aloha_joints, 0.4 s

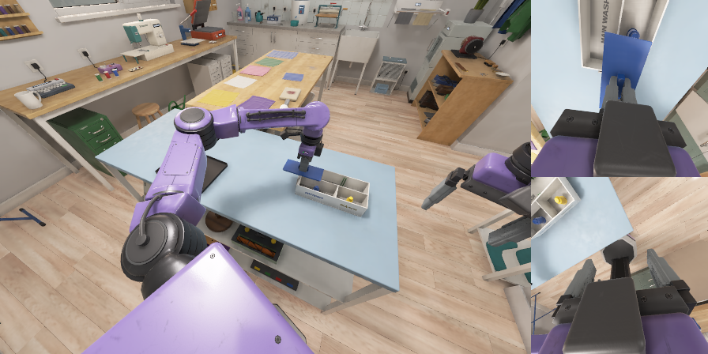R joints 144 22 55 90 106 103 -163, 481 -91 299, 0 0 -100, 0 -100 0, 94. L joints 103 53 77 90 -48 -107 1, 552 288 120, 0 1 -100, -93 -36 0, 11. Torso joints 745. Base. Head 45 48. Camera 106 55 599, 47 47 -75, 70 -71 0
[1.802, 0.922, 1.343, 1.569, -0.844, -1.860, 0.014, 0.11, 2.507, 0.388, 0.963, 1.565, 1.856, 1.796, -2.837, 1.00, 0.745, 0.000, 0.000, 0.000, 0.778, 0.841]

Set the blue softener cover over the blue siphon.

[1.757, 0.760, 1.339, 1.534, -0.882, -1.775, 0.083, 0.00, 2.508, 0.387, 0.964, 1.564, 1.857, 1.796, -2.836, 1.00, 0.745, 0.000, 0.000, 0.000, 0.778, 0.840]
